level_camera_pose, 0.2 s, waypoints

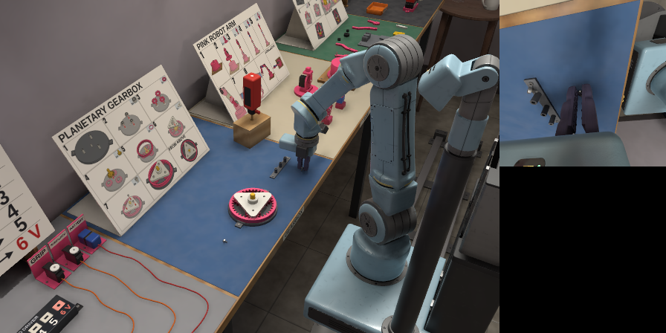R 154 886 1110, 0 100 0, 90 0 -43, 7. Base. Camera 900, -1 62 78, 100 1 0
R538722528500600500590500457007 B500500500

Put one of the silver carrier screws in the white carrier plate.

R536713526505599510590500456000 B500499500
